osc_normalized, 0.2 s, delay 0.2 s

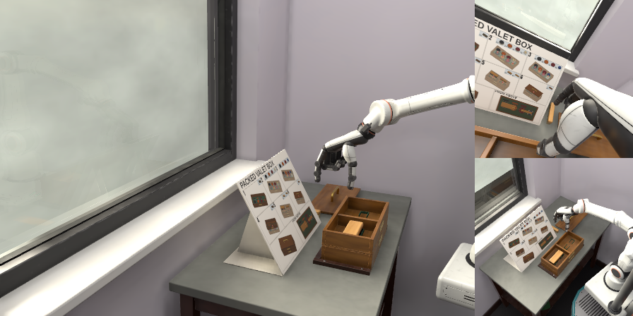R 590 59 173, 1 18 -98, 100 2 1, 69, tips 21 4 178, 21 127 179, 9 62 103, -14 58 92, -30 56 82. Base. Camera -90 1534 703, 58 -77 -27, -80 -60 1

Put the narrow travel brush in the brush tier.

[0.244, -0.014, -0.141, 0.027, 0.010, 0.138, -0.14, 0.000, 0.000, 0.000, 0.000, 0.000, 0.000, 0.000, 0.000, 0.000, 0.000, 0.000, 0.000, 0.000, 0.000, 0.000, 0.000, 0.000, 0.000]
